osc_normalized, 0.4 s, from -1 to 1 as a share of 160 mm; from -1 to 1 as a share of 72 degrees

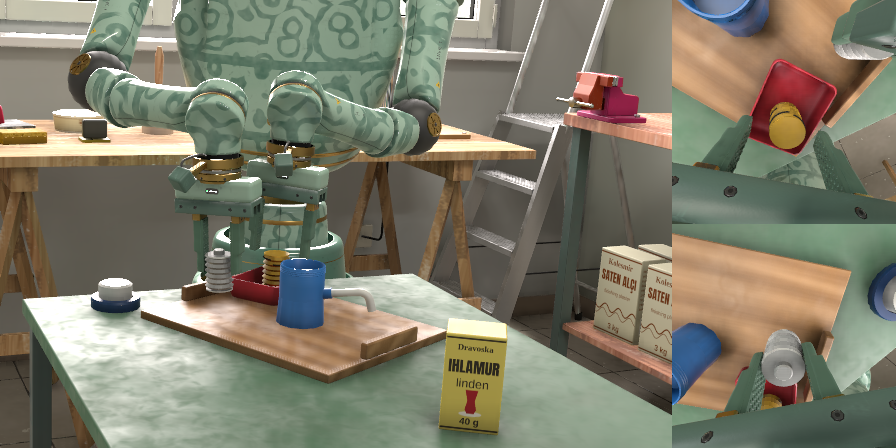R 517 -83 74, 0 5 -100, -31 -95 -5, 38. L 437 -1 84, 1 -6 -100, -33 -94 5, 66. Base. Camera 1987 -14 466, -97 6 -22, 5 100 6

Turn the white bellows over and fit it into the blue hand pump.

[0.001, 0.112, 0.346, 0.316, 0.038, -0.120, 0.39, 0.122, 0.141, 0.223, -0.313, -0.035, -0.107, -0.36, 0.000, 0.000, 0.000]
